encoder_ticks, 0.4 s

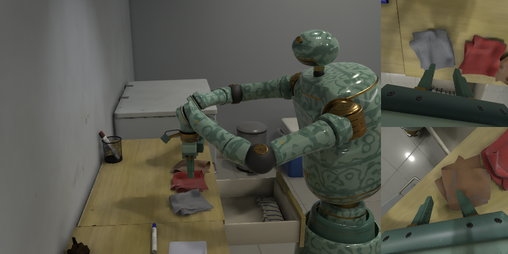R joints 92 31 -75 91 119 -121 -55, 572 -157 819, -1 -1 -100, 45 89 -1, 52. L joints 89 22 -59 78 123 -140 97, 612 147 863, 0 -1 -100, -9 -100 2, 40. Torso joints 185. Base. Camera 632 1461 1482, -2 -94 -33, -100 3 -3
3091,2406,1191,3078,3405,676,1419,52,3059,2303,1373,2941,3446,460,3150,40,185,0,0,2048

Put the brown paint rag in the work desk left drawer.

3057,2397,1209,3039,3358,690,1335,52,3059,2303,1373,2941,3447,460,3150,40,185,0,0,2048
